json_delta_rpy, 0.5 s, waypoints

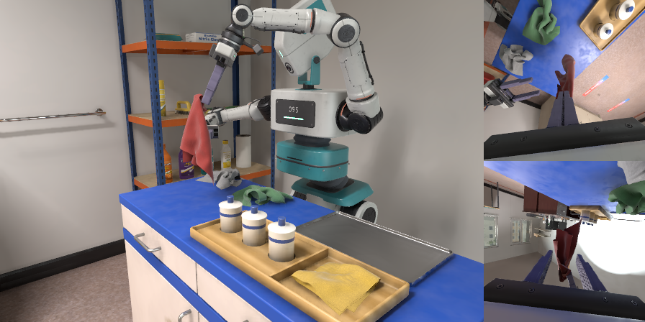R 501 -110 196, 59 81 3, -81 59 0, 60. L 541 17 330, 35 -24 -91, 66 75 5, 2. Base. Camera 1114 934 404, -59 -77 -24, -79 61 -1

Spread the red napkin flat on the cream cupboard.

{"right": {"position": {"x": 40.4, "y": 22.9, "z": 0.5}, "rotation": {"roll": 0.4, "pitch": 0.0, "yaw": -6.2}, "grip": 0.34}, "left": {"position": {"x": -0.4, "y": -0.2, "z": 0.3}, "grip": 0.04}, "base": {"forward": 0.1, "left": 0.0, "turn_left": 0.0}}
